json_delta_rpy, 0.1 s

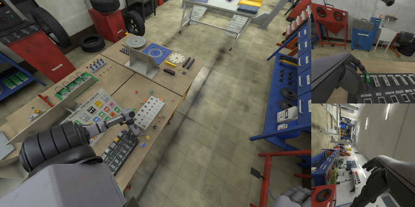R 508 -376 1269, 72 -62 -30, 67 53 52, 96, tips 15 -12 123, 26 105 124, 5 106 125, -16 106 122, -40 102 103. L 140 283 909, -67 -24 -70, -43 90 10, 13, tips 14 -28 124, 22 -66 126, 5 -45 63, -12 -43 55, -28 -41 51. Base. Camera 201 51 1763, 31 38 -87, 78 -63 0

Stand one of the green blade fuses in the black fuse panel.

{"left": {"position": {"x": -0.8, "y": 0.2, "z": -1.5}, "grip": 0.00}}
